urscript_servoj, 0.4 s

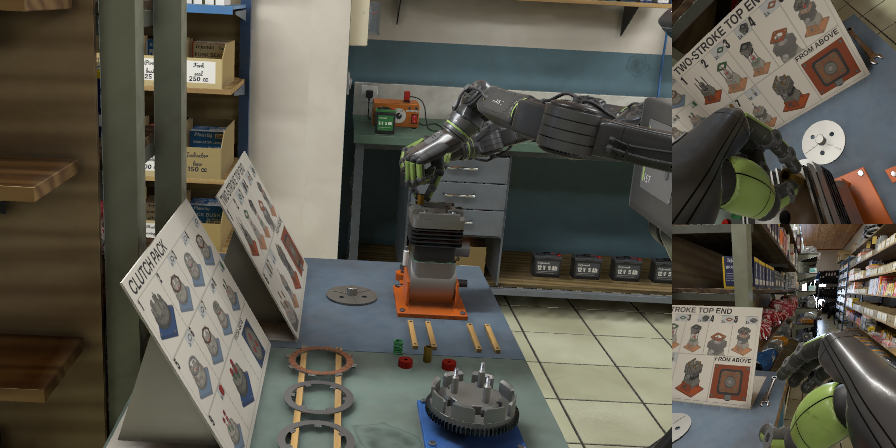R joints 59 84 -72 108 -165 0 -74, 539 -322 215, 48 62 -62, 86 -17 49, 47, tips 15 16 124, 21 78 126, 4 78 126, -13 78 122, -28 80 109. L joints 100 8 -92 82 64 -85 82, 557 -37 225, -1 0 -100, -99 -12 1, 0, tips 12 -37 124, 25 -53 124, 6 -44 71, -10 -40 63, -21 -39 57. Torso joints 462. Base. Camera 734 1590 611, 0 -96 -27, -100 -1 5
servoj([1.0226, 1.4662, -1.2538, 1.8829, -2.8765, 0.0053, -1.2890]) # right
rq_move(131) # right
set_thumb([0.015, 0.016, 0.124]) # right
set_index([0.021, 0.078, 0.126]) # right
set_middle([0.004, 0.078, 0.126]) # right
set_ring([-0.013, 0.078, 0.122]) # right
set_little([-0.028, 0.080, 0.109]) # right
servoj([1.7454, 0.1451, -1.6027, 1.4380, 1.1159, -1.4887, 1.4346]) # left
rq_move(255) # left
set_thumb([0.012, -0.037, 0.124]) # left
set_index([0.025, -0.053, 0.124]) # left
set_middle([0.006, -0.044, 0.071]) # left
set_ring([-0.010, -0.040, 0.063]) # left
set_little([-0.021, -0.039, 0.057]) # left
set_torso([0.462])
set_base([0.000, 0.000, 0.0000])

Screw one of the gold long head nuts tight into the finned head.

servoj([1.0252, 1.4614, -1.2570, 1.8809, -2.8765, 0.0083, -1.2907]) # right
set_index([0.021, 0.077, 0.126]) # right
servoj([1.6812, 0.3237, -1.5330, 1.4374, 1.4007, -1.0689, 0.4705]) # left
set_thumb([0.017, -0.058, 0.115]) # left
set_index([0.020, -0.037, 0.116]) # left
set_middle([0.006, -0.044, 0.066]) # left
set_ring([-0.010, -0.041, 0.058]) # left
set_little([-0.021, -0.039, 0.053]) # left
set_base([0.000, 0.000, -0.0016])
